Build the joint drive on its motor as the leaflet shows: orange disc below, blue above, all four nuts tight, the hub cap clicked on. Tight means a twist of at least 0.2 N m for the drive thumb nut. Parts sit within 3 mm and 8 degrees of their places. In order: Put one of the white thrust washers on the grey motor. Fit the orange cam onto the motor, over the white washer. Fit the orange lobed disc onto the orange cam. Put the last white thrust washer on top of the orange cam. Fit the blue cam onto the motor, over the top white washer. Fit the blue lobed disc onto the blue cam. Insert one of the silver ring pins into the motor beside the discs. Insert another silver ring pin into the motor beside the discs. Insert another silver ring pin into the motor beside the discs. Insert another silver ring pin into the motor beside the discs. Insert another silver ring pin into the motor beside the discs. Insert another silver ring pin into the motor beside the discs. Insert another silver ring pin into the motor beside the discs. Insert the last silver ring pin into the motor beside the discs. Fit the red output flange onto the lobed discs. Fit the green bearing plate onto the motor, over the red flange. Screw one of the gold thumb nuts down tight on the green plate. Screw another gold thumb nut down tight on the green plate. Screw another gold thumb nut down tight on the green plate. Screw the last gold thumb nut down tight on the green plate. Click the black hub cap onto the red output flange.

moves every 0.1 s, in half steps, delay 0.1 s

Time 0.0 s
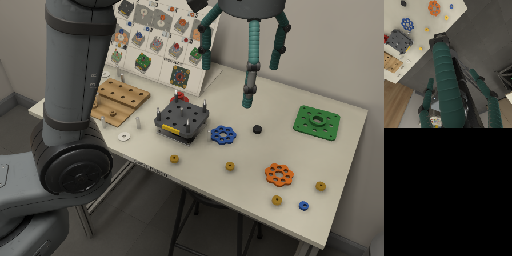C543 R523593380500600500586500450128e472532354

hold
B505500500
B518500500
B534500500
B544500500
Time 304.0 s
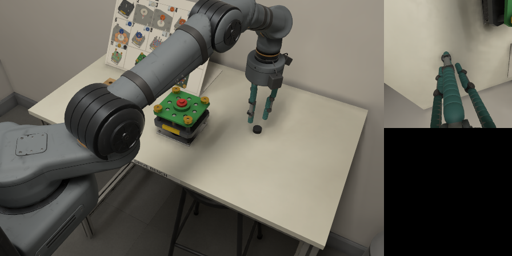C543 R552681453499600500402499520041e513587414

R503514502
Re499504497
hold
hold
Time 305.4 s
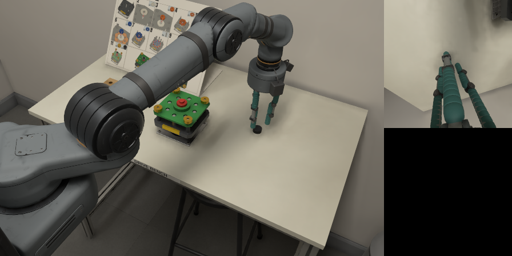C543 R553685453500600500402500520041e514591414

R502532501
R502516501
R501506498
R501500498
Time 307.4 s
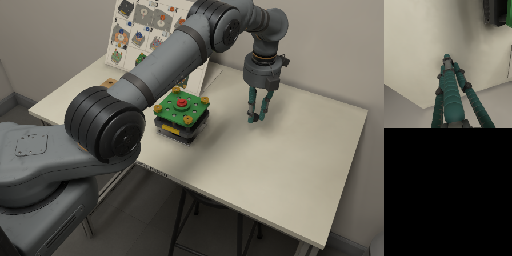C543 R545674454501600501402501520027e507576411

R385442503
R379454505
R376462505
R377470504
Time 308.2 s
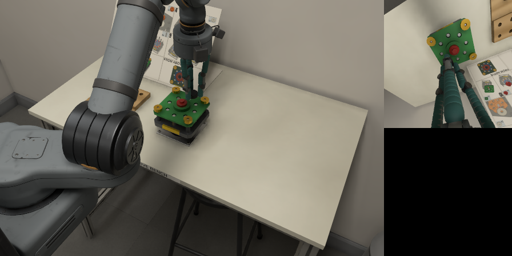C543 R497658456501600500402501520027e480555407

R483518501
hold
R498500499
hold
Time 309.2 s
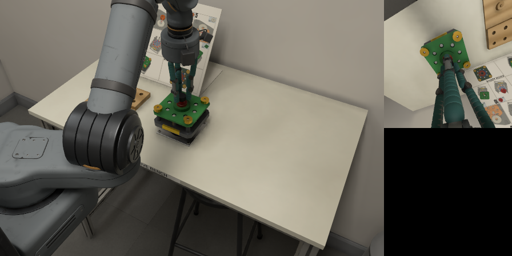C543 R494661456500600500402500520027e480556408

hold
R499502497
R498504496
R498508499e500512496
R500510500e500512496
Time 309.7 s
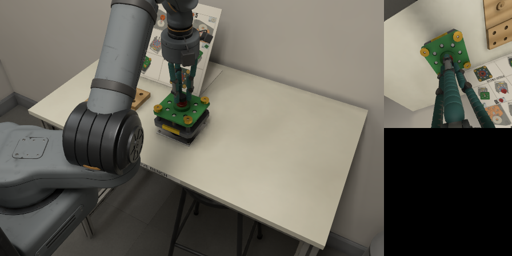C543 R494661456500600500402500520027e480557407

R500510500e501504503
R498512499e501504503
R500512500
R500512500
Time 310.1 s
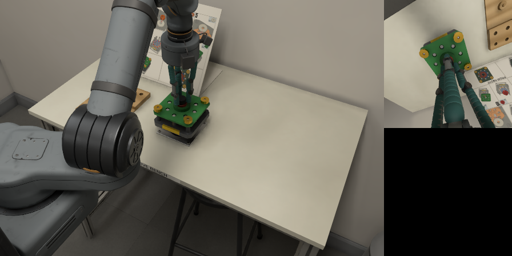C543 R494663456500600500402500520027e480558408

R500514500
R500514500499500502500
hold
hold
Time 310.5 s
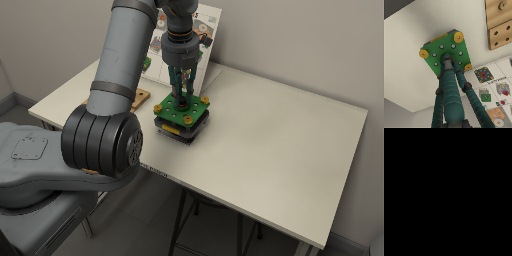C543 R494663456500600500402500520027e480558408

R498508499
R498502499
R498498499
R500494500
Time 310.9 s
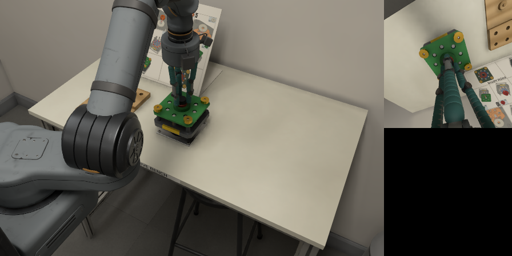C543 R494663456500600500402500520027e480558408

hold
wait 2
R498500499
R498502499500500500510
hold
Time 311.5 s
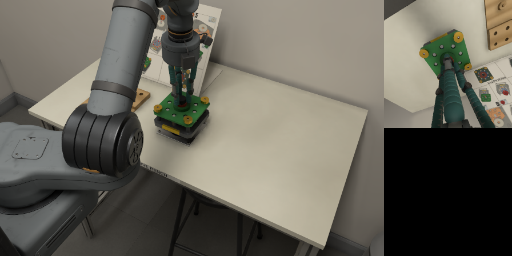C543 R494663456500600500402500520027e480558408

hold
hold
R502498501
R502480501
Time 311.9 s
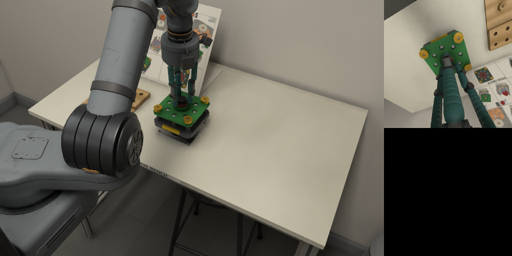C543 R493663456500600500402500520037e480558408

R501460498
R503442488
R506432475500500500540
R513434456500500500540
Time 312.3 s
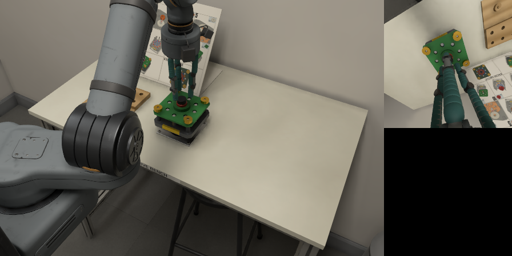C543 R494654455500600501402500520037e479551402

R522444438498500499540
R526452424497500501540
R526460420499500502540
R525466422499500502540
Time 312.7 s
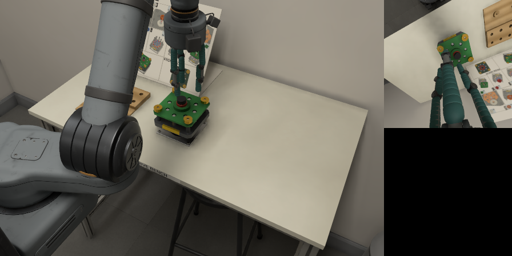C543 R499642441500600501402500520061e479543387

R524470428497500501535
R518478445
R512486465
R506494483
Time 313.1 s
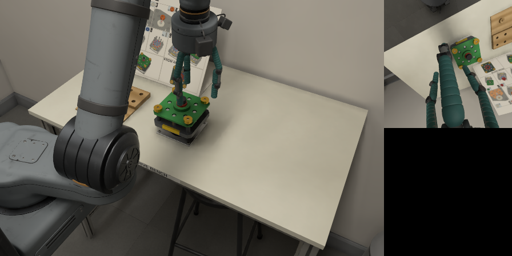C543 R503636427500600501402500520096e479539377

hold
hold
hold
hold
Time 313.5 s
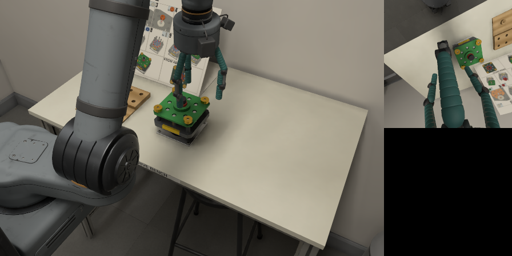C543 R503635425500600500402500520100e479539377

hold
hold
hold
hold
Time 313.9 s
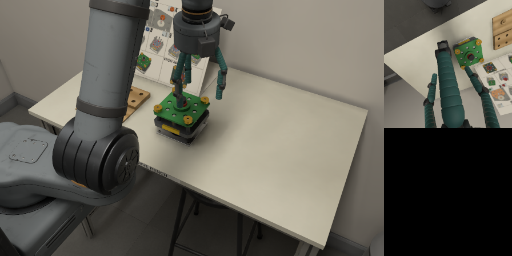C543 R503635426500600500402500520100e479539377

hold
hold
hold
hold
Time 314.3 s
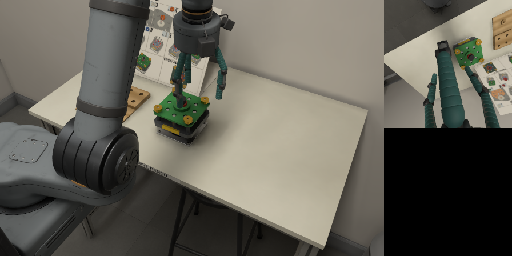C543 R503635426500600500402500520100e479539377

done
